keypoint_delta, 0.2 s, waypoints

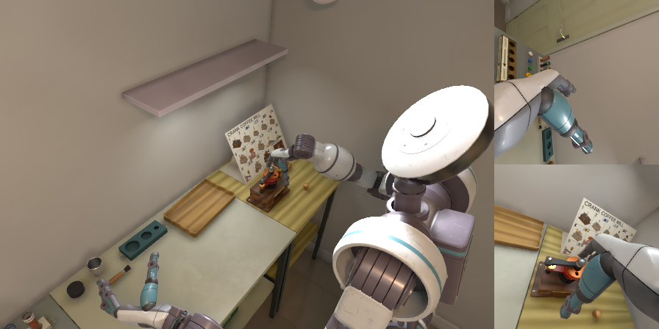R 185 1005 1182, -1 100 0, -54 -1 84, 86, tips 22 -14 152, 22 131 152, 9 54 93. L -266 750 476, -40 -11 91, 87 -36 34, 119, tips 21 14 152, 30 -130 154, 6 -130 154. Base. Camera 2001, 3 63 78, 100 -4 0

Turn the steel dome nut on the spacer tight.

R508500503501501507505501499t500500500i500497501m500500499 L500499500500501501500501500 B500500501
